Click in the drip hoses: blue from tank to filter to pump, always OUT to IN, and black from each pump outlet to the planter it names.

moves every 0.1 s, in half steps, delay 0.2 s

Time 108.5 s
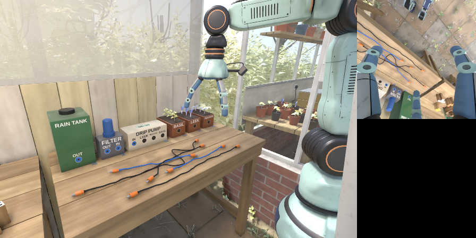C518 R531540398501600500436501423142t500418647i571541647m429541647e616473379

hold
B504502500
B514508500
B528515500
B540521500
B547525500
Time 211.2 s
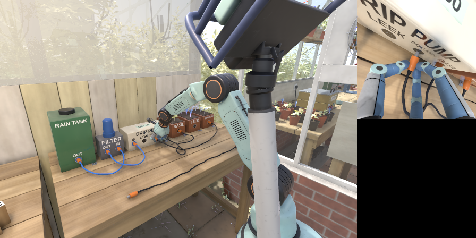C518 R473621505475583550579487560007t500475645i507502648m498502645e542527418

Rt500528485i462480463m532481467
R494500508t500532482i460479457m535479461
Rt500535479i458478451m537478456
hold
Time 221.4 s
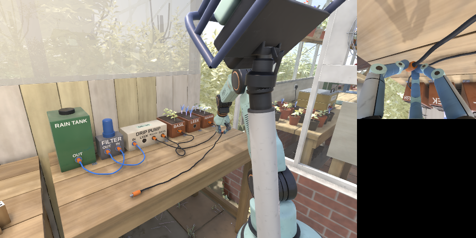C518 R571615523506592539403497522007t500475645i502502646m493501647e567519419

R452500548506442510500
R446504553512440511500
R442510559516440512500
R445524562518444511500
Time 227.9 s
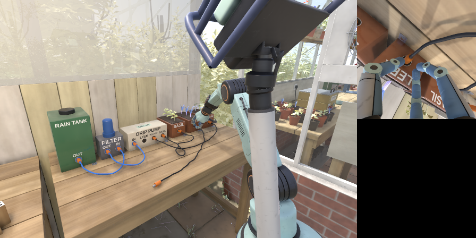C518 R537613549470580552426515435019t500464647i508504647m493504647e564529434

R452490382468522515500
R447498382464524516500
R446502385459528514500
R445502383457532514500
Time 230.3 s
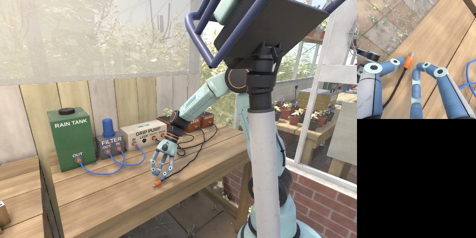C518 R481621418462582457423498564019t500464647i508504647m493504647e557515401

hold
hold
R497512500
R497524500500502500500
R497528500
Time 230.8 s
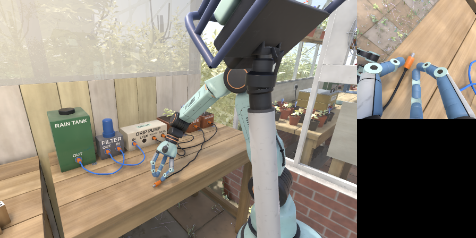C518 R481623418462582457423498564019t500464647i508504647m493504647e556515402

R499526498500502500500
R500522500
R500516500
R500508500
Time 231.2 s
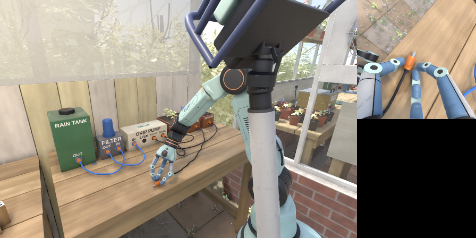C518 R481628417462582457424498565019t500464647i508504647m493504647e554516403

Rm498502502
Rt500501500m496502502
Rm495502503
Rt500505500i495498499m502498501
hold
Rt500505500
Rt500505500
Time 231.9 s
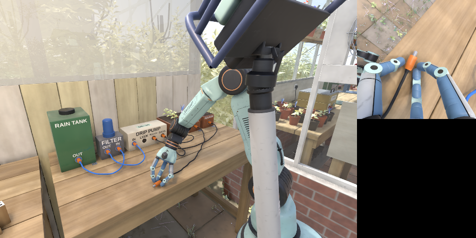C518 R481630418462582457424498565016t500466647i508504648m496503646e553517404

Rt500505500
Rt500505500
Rt500506500
Rt500506500
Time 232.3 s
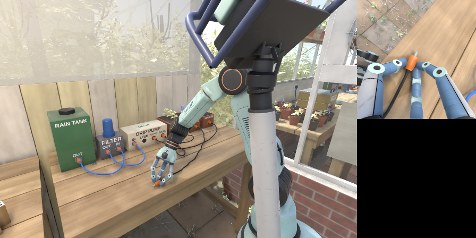C518 R481630418462582457424498565014t500469647i508503648m496503647e553517404

Rt500506499
Rt500515494i479489486m517489487
Rt500528485i465481468m532481469
Rt500537476i457477450m540477451
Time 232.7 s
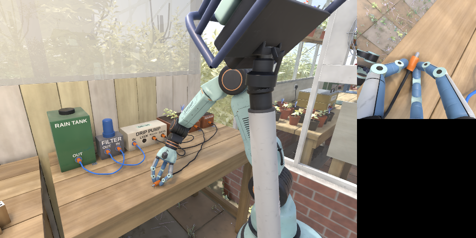C518 R481630417462582457424499565012t500472647i508504648m496503647e553517404

Rt500536477i458478451m540477452
Rt500535479m539477453
Rt500534479
R498500501
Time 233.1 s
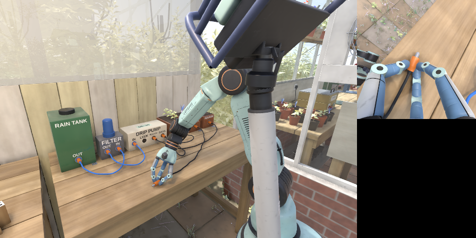C518 R481630417462582457424499565007t500476645i507502647m498502646e553517404

R500484500
R498462504500502500500
R497442527500508497500t500529483i461479460m535479461
R495438555503516492500t500524488i466482469m531481470
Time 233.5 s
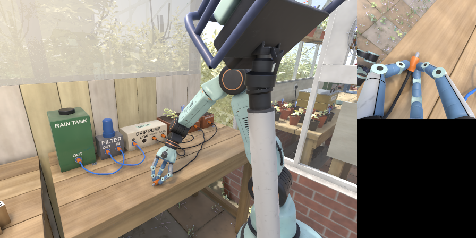C518 R481626418461582457424498565007t500476645i507502647m498502646e555516403

R492452576507534483500
R492476582508548479500t500526486i464481466m532480467
R489488579510556481500t500530483i461479460m535479461
R490494573511560482500t500533480i459478454m538477455
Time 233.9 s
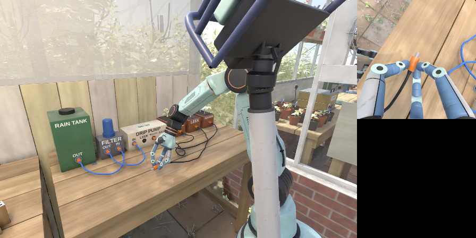C518 R479616433462588470442503581007t500476645i507502647m497502646e557515401

R492496566512560487500t500534479i458477452m539477453
R493496565513562491500
R495496561512560495500
R492498560511562498500
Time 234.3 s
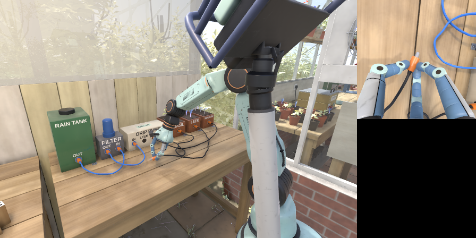C518 R477616447464593491477500597007t500476645i507502647m498502646e557515401

R492498560513562502500
R491498559514558504500
R492500558514556507500
R491504556512552511500
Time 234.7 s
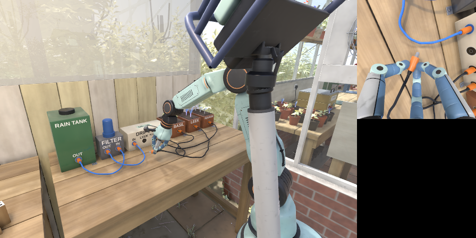C518 R475615463467592519528490596007t500476645i507502647m498502646e556515402

R488504556512548514500
R485506559513546515500
R479512561513544515500
R475516559510538515500
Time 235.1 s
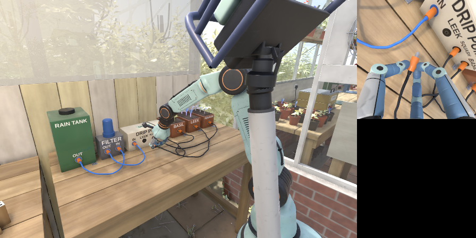C518 R473616476469587539562486578007t500476645i507502647m498502646e552518404

R473522551508526512500
R473522539507514508500
R480516526503506503500
R489510515t500532481i459478455m537478457
